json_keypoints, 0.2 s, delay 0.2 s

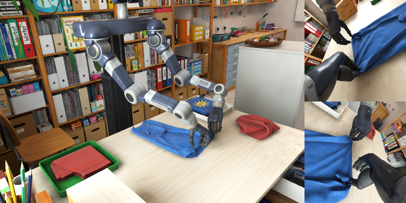R 596 -9 55, -2 -8 -100, 29 95 -9, 32, tips 15 23 124, 21 70 125, 4 70 126, -13 71 122, -27 73 109. L 562 171 39, 0 0 -100, -36 93 0, 0, tips 15 -39 125, 22 -52 126, 3 -50 125, -13 -47 121, -28 -49 109. Base. Camera 1214 -837 717, -69 61 -38, 67 74 -5
{"right": {"points": [599.3, 0.8, 174.1, 588.9, -33.9, 56.8, 604.1, 15.7, 52.3], "thumb": [15.1, 23.3, 124.3], "index": [20.9, 70.4, 125.4], "middle": [3.9, 70.4, 125.5], "ring": [-12.5, 71.0, 121.9], "little": [-27.3, 73.2, 109.4]}, "left": {"points": [562.3, 171.2, 158.6, 558.4, 180.1, 38.5, 565.5, 161.4, 38.6], "thumb": [14.5, -39.4, 125.3], "index": [21.9, -52.1, 126.2], "middle": [2.7, -50.0, 125.4], "ring": [-12.5, -47.0, 121.4], "little": [-27.5, -48.9, 109.1]}, "base": [0.0, 0.0, 0.000]}

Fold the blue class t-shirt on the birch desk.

{"right": {"points": [602.7, -22.0, 188.7, 590.1, -49.8, 69.8, 611.1, -2.3, 67.8], "thumb": [15.4, 22.7, 124.8], "index": [20.6, 70.6, 125.6], "middle": [3.8, 70.8, 125.5], "ring": [-12.4, 71.0, 122.1], "little": [-28.0, 73.1, 109.3]}, "left": {"points": [562.4, 171.3, 158.5, 558.5, 180.3, 38.5, 565.6, 161.5, 38.5], "thumb": [19.7, -75.6, 106.7], "index": [18.7, -30.0, 116.1], "middle": [4.5, -41.0, 120.4], "ring": [-12.5, -47.2, 121.1], "little": [-27.7, -49.1, 109.1]}, "base": [0.1, 0.0, 0.000]}
